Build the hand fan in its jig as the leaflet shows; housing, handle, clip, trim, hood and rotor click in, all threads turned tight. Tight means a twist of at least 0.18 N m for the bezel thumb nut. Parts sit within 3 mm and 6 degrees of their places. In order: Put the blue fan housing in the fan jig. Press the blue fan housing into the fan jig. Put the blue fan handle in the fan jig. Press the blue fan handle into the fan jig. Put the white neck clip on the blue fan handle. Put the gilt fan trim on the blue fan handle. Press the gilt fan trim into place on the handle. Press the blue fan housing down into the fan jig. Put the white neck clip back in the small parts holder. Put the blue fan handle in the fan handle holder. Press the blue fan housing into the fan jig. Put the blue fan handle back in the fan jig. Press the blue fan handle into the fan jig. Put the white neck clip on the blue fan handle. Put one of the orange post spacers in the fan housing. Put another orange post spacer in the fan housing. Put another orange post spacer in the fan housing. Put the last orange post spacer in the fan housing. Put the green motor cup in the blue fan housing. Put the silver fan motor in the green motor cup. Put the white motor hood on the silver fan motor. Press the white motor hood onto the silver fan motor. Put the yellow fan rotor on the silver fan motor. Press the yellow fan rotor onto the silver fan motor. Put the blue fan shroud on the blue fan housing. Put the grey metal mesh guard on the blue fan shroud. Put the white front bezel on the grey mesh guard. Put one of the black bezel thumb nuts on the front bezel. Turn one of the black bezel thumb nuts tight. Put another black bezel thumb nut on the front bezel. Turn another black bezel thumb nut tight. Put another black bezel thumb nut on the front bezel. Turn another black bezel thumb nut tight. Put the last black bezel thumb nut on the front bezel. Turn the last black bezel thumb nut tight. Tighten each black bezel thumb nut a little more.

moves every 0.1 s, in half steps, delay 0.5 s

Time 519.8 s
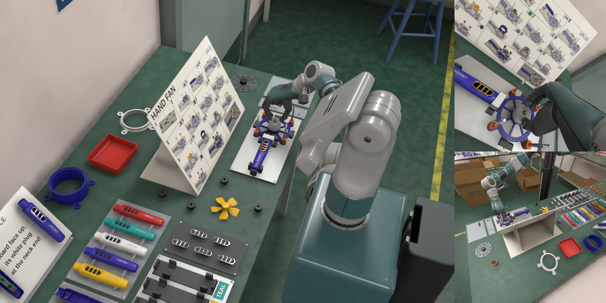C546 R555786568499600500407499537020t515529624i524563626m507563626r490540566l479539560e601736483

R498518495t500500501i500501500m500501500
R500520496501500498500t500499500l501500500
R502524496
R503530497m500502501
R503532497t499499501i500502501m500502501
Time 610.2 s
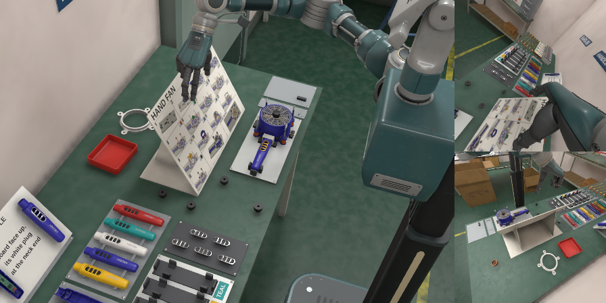C546 R491725532500600499461499408096t516488623i524601626m507606626r490541566l479539560e574690577

B536447530
B536447530
B535448529
B533450528
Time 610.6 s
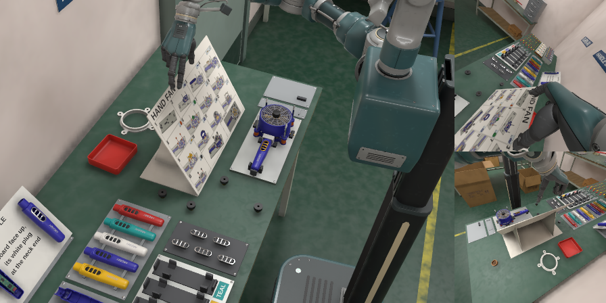C546 R480725544500600499468499405096t516488623i524601626m507606626r490541566l479539560e560690595

B531453527
B530456525
B527459523
B524463520
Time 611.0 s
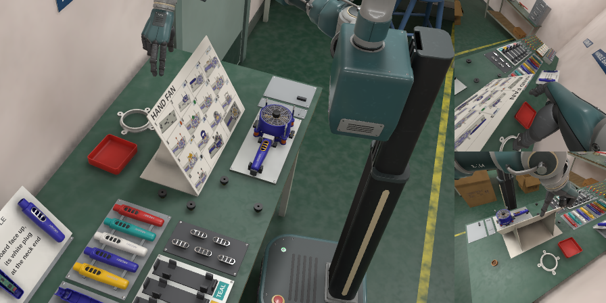C546 R466725558500600499476499403096t516488623i524601626m507606626r490541566l479539560e541690615

B520469517
B516475514
B512481511
B508487507
